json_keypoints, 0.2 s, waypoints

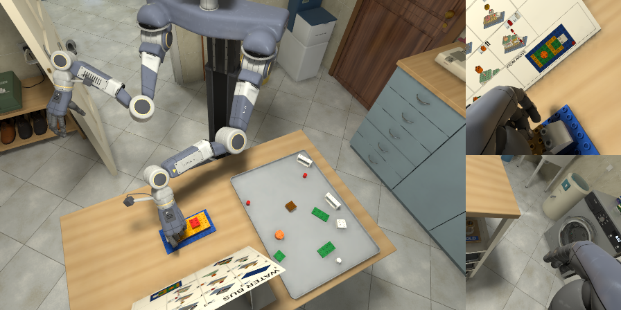R 471 -401 1041, 0 0 -100, 100 0 0, 96, tips 15 -12 123, 21 106 124, 4 106 125, -13 107 122, -28 104 102. L 682 124 907, -1 0 -100, -70 -71 1, 24, tips 16 -19 107, 16 -74 108, 6 -43 74, -10 -40 66, -21 -39 59. Base. Camera 912 404 1845, -55 -18 -82, -36 93 4
{"right": {"points": [470.9, -400.6, 1160.9, 412.5, -400.7, 1041.1, 528.5, -400.7, 1040.7], "thumb": [15.0, -12.0, 123.1], "index": [21.1, 105.6, 124.2], "middle": [4.0, 106.3, 125.3], "ring": [-12.5, 106.7, 121.6], "little": [-28.1, 104.4, 102.2]}, "left": {"points": [682.3, 124.4, 1026.8, 666.0, 108.5, 906.9, 697.2, 140.0, 906.6], "thumb": [16.4, -19.5, 106.7], "index": [16.4, -74.3, 107.8], "middle": [6.2, -43.4, 74.3], "ring": [-9.9, -40.0, 66.0], "little": [-21.5, -38.6, 59.5]}, "base": [0.0, 0.0, 0.000]}

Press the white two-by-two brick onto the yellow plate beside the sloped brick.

{"right": {"points": [470.9, -400.5, 1160.9, 412.6, -400.7, 1041.0, 528.6, -400.7, 1040.7]}, "left": {"points": [667.1, 158.0, 1046.1, 652.6, 145.4, 926.3, 678.1, 170.7, 925.9], "thumb": [17.0, -24.6, 106.7], "index": [17.7, -65.8, 107.9], "middle": [6.2, -43.4, 74.4], "ring": [-9.9, -40.0, 65.9], "little": [-21.2, -38.6, 59.5]}, "base": [0.6, -0.5, 0.000]}
